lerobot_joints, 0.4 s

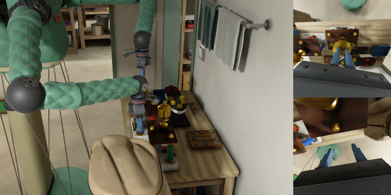R joints 35 74 -60 121 65 -77 41, 562 -432 213, 0 0 -100, 9 -100 0, 59. L joints 91 11 -106 108 85 -75 -91, 588 -180 342, 0 0 -100, 17 99 0, 14. Torso joints 943. Base. Camera 549 -1619 980, 4 88 -46, 100 -4 0
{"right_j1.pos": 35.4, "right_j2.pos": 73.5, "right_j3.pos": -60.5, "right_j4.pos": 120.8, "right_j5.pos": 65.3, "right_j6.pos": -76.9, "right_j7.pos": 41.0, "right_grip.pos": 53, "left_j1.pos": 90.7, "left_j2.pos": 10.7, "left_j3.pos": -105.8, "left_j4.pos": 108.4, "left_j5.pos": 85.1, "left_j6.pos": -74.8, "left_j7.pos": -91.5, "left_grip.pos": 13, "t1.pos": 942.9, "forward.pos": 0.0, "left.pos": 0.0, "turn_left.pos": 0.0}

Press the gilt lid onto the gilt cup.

{"right_j1.pos": 35.4, "right_j2.pos": 73.6, "right_j3.pos": -60.5, "right_j4.pos": 120.8, "right_j5.pos": 65.3, "right_j6.pos": -76.9, "right_j7.pos": 41.0, "right_grip.pos": 53, "left_j1.pos": 89.8, "left_j2.pos": 10.6, "left_j3.pos": -106.1, "left_j4.pos": 107.6, "left_j5.pos": 85.4, "left_j6.pos": -74.7, "left_j7.pos": -92.2, "left_grip.pos": 0, "t1.pos": 942.9, "forward.pos": 0.0, "left.pos": 0.0, "turn_left.pos": 0.0}
